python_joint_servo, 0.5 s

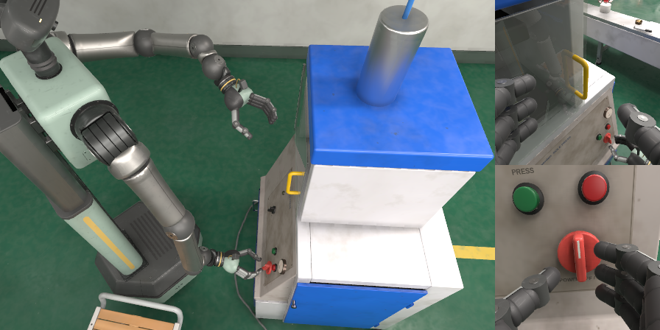R joints 9 32 -121 34 54 -65 -139, 290 -564 560, 67 -67 -32, -71 -71 -1, 32, tips 0 -25 145, 23 24 147, 0 24 147, -23 24 146. L joints 73 -8 -67 81 -46 -9 155, 460 -386 1151, 0 -91 -41, -100 4 -9, 76, tips 0 47 145, 23 -46 147, 0 -46 147, -23 -46 147. Torso joints 760. Camera -10 -895 1971, 35 43 -83, 75 -66 -2
right.servo_j([0.162, 0.554, -2.119, 0.589, 0.948, -1.135, -2.431])
right.gripper.move(0.032)
right.move_thumb(0.000, -0.025, 0.145)
right.move_index(0.023, 0.024, 0.147)
right.move_middle(0.000, 0.024, 0.147)
right.move_ring(-0.023, 0.024, 0.146)
left.servo_j([1.268, -0.139, -1.162, 1.419, -0.802, -0.151, 2.706])
left.gripper.move(0.076)
left.move_thumb(0.000, 0.047, 0.145)
left.move_index(0.023, -0.046, 0.147)
left.move_middle(0.000, -0.046, 0.147)
left.move_ring(-0.023, -0.046, 0.147)
torso.move(0.760)

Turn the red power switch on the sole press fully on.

right.servo_j([0.168, 0.557, -2.101, 0.566, 0.908, -1.105, -2.402])
right.gripper.move(0.026)
right.move_thumb(0.000, -0.022, 0.144)
right.move_index(0.023, 0.022, 0.147)
right.move_middle(0.000, 0.021, 0.147)
right.move_ring(-0.023, 0.023, 0.146)
left.move_thumb(0.000, 0.048, 0.145)
left.move_index(0.023, -0.047, 0.147)
left.move_middle(0.000, -0.047, 0.147)
left.move_ring(-0.023, -0.047, 0.147)
